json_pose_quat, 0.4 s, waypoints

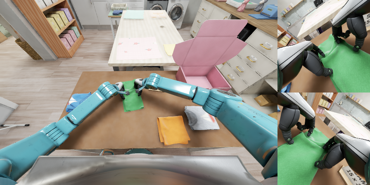R 540 11 824, -5 19 -98, 93 38 3, 37, tips 15 11 124, 15 82 125, 6 43 74. L 515 106 825, 4 -20 -98, -99 -11 -2, 37, tips 15 -11 124, 15 -82 126, 6 -44 74. Base. Head 0 54. Camera 136 0 1365, 58 0 -81, 0 -100 0
{"right": {"position": [0.540, 0.011, 0.824], "rotation": [0.073, -0.554, -0.827, -0.065], "gripper": 0.037, "thumb": [0.015, 0.011, 0.124], "index": [0.015, 0.082, 0.125], "middle": [0.006, 0.043, 0.074]}, "left": {"position": [0.515, 0.106, 0.825], "rotation": [0.058, 0.740, -0.665, 0.082], "gripper": 0.037, "thumb": [0.015, -0.011, 0.124], "index": [0.015, -0.082, 0.126], "middle": [0.006, -0.044, 0.074]}, "base": [0.000, 0.000, 0.000], "head": [-0.001, 0.949]}

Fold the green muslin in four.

{"right": {"position": [0.541, 0.013, 0.818], "rotation": [0.073, -0.551, -0.828, -0.068], "middle": [0.007, 0.044, 0.074]}, "left": {"position": [0.516, 0.106, 0.819], "rotation": [0.057, 0.745, -0.659, 0.083]}}
